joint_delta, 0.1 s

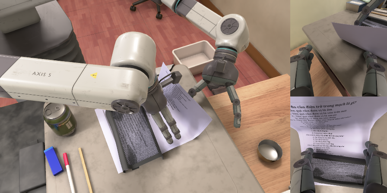R joints 91 -14 -89 38 -91 75 -126, 594 221 64, -1 20 -98, 100 -4 -2, 126, tips 0 -75 146, 12 74 147, -12 74 147. L joints 25 44 -8 78 -81 61 -168, 659 341 53, 51 -68 -53, -83 -55 -9, 126, tips 0 75 145, 12 -74 147, -12 -74 147. Torso joints 185. Camera 875 51 571, -55 27 -79, 51 86 -7

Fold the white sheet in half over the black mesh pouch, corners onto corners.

R487493492485493487482500t500500500i500500500m500500500 L500500500499500500500500t500501500m500501501
